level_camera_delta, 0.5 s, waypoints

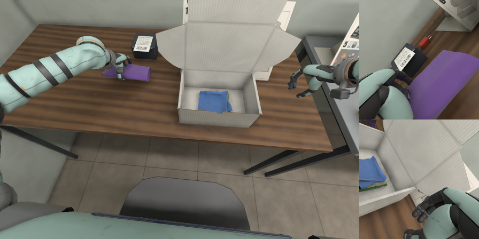R 355 379 303, 0 100 0, -29 0 96, 22, tips 13 22 104, 18 57 105, 4 57 105. L -233 481 485, 0 100 2, -22 2 -97, 43, tips 14 -5 97, 12 -84 100, 6 -37 53. Base. Head 6 54. Camera 567, -1 88 47, 100 1 0

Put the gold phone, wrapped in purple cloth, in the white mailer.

R501501500500500500499t500500500m500501499 L505472467499505499486t499491498i501517501m500500500 B500500500
